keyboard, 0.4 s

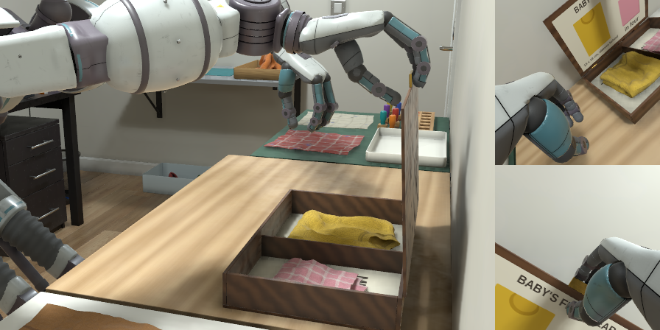R 238 131 927, 63 75 -19, 72 -66 -22, 27, tips 21 34 154, 30 81 154, 6 81 155. L 121 263 1286, 0 100 -1, -85 0 53, 28, tips 22 -34 153, 30 -82 154, 5 -82 154. Base. Camera 438, 0 27 96, 100 0 0

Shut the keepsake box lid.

R> a9 w2 l1 x1 L> x1
